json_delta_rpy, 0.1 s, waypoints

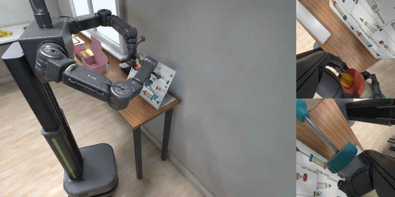R 533 -25 1112, 52 64 -57, -79 9 -61, 0, tips 14 31 101, 17 48 104, 4 35 98, -10 41 100, -23 54 91. L 489 17 1181, 28 -77 -57, 33 -48 82, 45, tips 12 -7 104, 20 -66 105, 5 -65 105, -9 -35 47, -18 -35 43. Base. Camera 283 -918 1725, 21 74 -64, 96 -27 0

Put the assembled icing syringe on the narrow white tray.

{"right": {"position": {"x": -2.0, "y": -0.4, "z": 0.5}, "rotation": {"roll": 0.3, "pitch": -0.1, "yaw": 0.1}, "thumb": {"thumb_x": -0.4, "thumb_y": 20.3, "thumb_z": -8.6}, "index": {"index_x": -0.5, "index_y": -10.4, "index_z": -2.8}, "middle": {"middle_x": 0.0, "middle_y": -1.6, "middle_z": -1.2}, "ring": {"ring_x": 0.0, "ring_y": -3.7, "ring_z": -1.8}, "little": {"little_x": 0.3, "little_y": -0.4, "little_z": -0.1}}, "left": {"position": {"x": -0.7, "y": -1.8, "z": 0.8}, "rotation": {"roll": -0.3, "pitch": -0.9, "yaw": -0.5}, "grip": 0.38, "thumb": {"thumb_x": 2.9, "thumb_y": -30.0, "thumb_z": -5.3}, "index": {"index_x": -1.6, "index_y": 16.9, "index_z": -3.8}, "middle": {"middle_x": -1.1, "middle_y": 14.2, "middle_z": -4.3}, "ring": {"ring_x": -0.2, "ring_y": -0.2, "ring_z": -0.2}, "little": {"little_x": 0.4, "little_y": 0.0, "little_z": -0.1}}, "base": {"forward": -0.3, "left": 0.1, "turn_left": 0.0}}
